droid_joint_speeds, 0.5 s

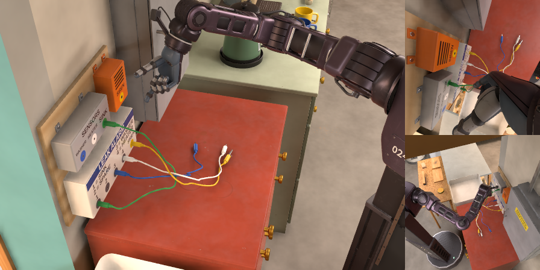R joints -51 66 75 102 84 -79 161, 366 -549 361, 94 7 -32, -31 -14 -94, 59, tips 13 -11 103, 13 85 105, 5 37 62, -8 34 56, -18 32 50. Torso joints 887. Base. Camera 840 211 991, -49 -57 -66, -76 65 0

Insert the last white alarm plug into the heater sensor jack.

[0.17, -0.42, -0.23, 0.15, -0.80, 0.00, -1.05, 0.26, 0.000, 0.000, 0.000, 0.000, 0.000, 0.000, 0.000, 0.000, 0.000, 0.000, 0.000, 0.000, 0.000, 0.000, 0.000, 0.000, 0.000, 0.000, 0.000]
